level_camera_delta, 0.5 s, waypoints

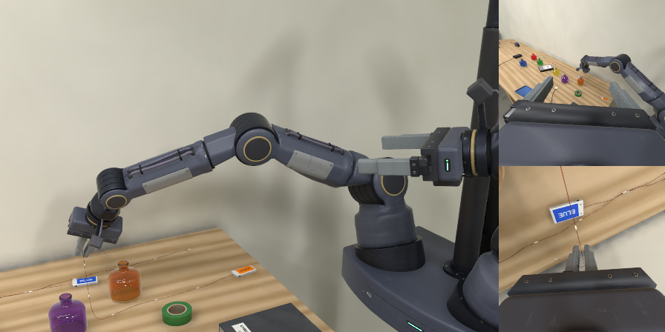R -388 596 1169, -46 82 33, -88 -37 -31, 9. L 194 238 784, -86 16 47, 48 -4 88, 110. Base. Camera 654, 0 31 95, 100 0 0

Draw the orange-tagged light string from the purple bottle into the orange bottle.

R501484499502500501491
